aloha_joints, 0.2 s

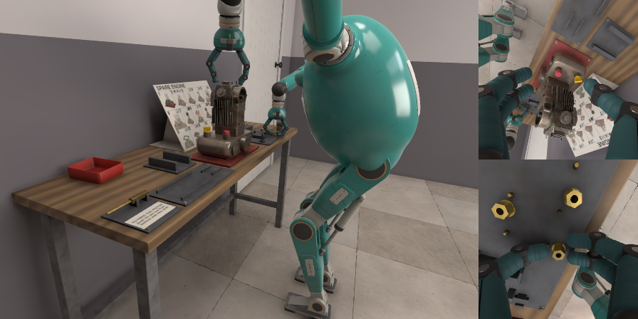R joints 60 72 -70 129 58 -73 -127, 330 -238 693, 0 1 -100, -93 -37 0, 18, tips 0 -18 129, 12 17 130, -12 17 130. L joints 93 125 -61 136 122 -72 -121, 327 326 1003, 11 -24 -97, 91 42 0, 63, tips 0 41 145, 12 -39 147, -12 -39 147. Torso joints 419. Base. Camera -89 1158 1063, 38 -86 -33, -91 -42 4
[1.625, 2.174, -1.068, 2.365, 2.138, -1.251, -2.103, 0.50, 0.000, 0.041, 0.145, 0.012, -0.039, 0.147, -0.012, -0.039, 0.147, 1.047, 1.258, -1.220, 2.252, 1.017, -1.280, -2.214, 0.15, 0.000, -0.018, 0.129, 0.012, 0.017, 0.130, -0.012, 0.017, 0.130, 0.419, 0.000, 0.000, 0.000]

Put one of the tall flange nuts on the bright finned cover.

[1.624, 2.174, -1.068, 2.365, 2.138, -1.250, -2.104, 0.50, 0.000, 0.041, 0.145, 0.012, -0.040, 0.147, -0.012, -0.039, 0.147, 1.047, 1.258, -1.220, 2.253, 1.016, -1.281, -2.213, 0.10, 0.000, -0.013, 0.129, 0.012, 0.012, 0.130, -0.012, 0.012, 0.130, 0.419, 0.000, 0.000, 0.000]
